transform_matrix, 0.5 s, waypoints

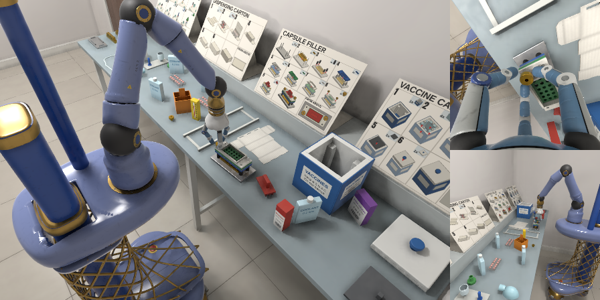R 413 11 98, 1 1 -100, 60 -80 0, 29, tips 0 -22 146, 20 11 147, -20 11 147. Base. Camera -102 -710 906, 44 57 -69, 79 -61 0
matrix: 0.803 0.596 0.013 0.413 0.596 -0.803 0.009 0.011 0.016 0.001 -1.000 0.098; gripper: 0.029; thumb: 0.000 -0.022 0.146; index: 0.020 0.011 0.147; middle: -0.020 0.011 0.147
base: 0.000 0.000 0.000

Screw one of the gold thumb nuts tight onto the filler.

matrix: -0.143 0.990 0.006 0.413 0.990 0.143 0.002 0.010 0.001 0.006 -1.000 0.098; gripper: 0.028; middle: -0.018 0.010 0.146
